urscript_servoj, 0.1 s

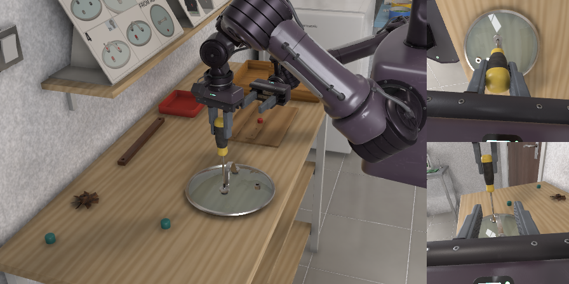R joints 59 70 -80 106 -7 49 63, 482 -101 193, 8 99 -6, 100 -9 0, 46. L joints 138 19 -129 103 -60 40 -109, 474 95 214, -1 0 -100, 99 -14 -1, 28. Torso joints 673. Base. Camera -89 1085 830, 44 -75 -49, -87 -49 -4
servoj([1.0376, 1.2191, -1.3951, 1.8437, -0.1234, 0.8473, 1.1010]) # right
rq_move(148) # right
servoj([2.4073, 0.3311, -2.2552, 1.7929, -1.0481, 0.6908, -1.9103]) # left
rq_move(189) # left
set_torso([0.673])
set_base([0.000, 0.000, 0.0000])

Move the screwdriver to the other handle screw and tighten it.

servoj([2.4055, 0.3440, -2.2410, 1.8014, -1.0624, 0.6782, -1.8425]) # left
rq_move(255) # left
set_base([0.000, 0.000, -0.0001])
